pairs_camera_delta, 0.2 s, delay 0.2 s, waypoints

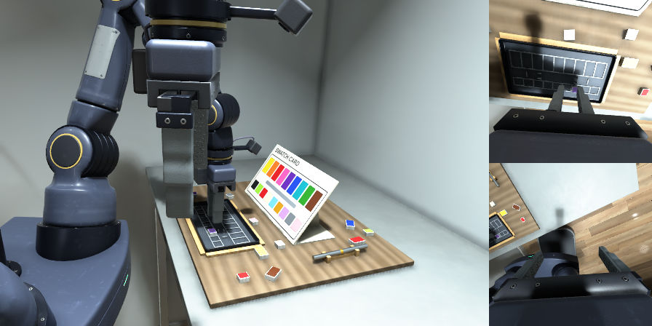R -51 12 338, -4 95 31, 1 31 -95, 110. L -64 110 775, -5 95 30, 38 30 -87, 25. Base. Camera 406, 4 -95 -31

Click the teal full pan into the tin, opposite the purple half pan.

R: position x=-1 y=+0 z=+0 rotation rx=+0.0 ry=+0.0 rz=-0.1 | L: position x=+18 y=-43 z=+70 rotation rx=-0.9 ry=-30.3 rz=-7.6 grip=+5 | base forward=+0 left=+0 turn_left=+0.0
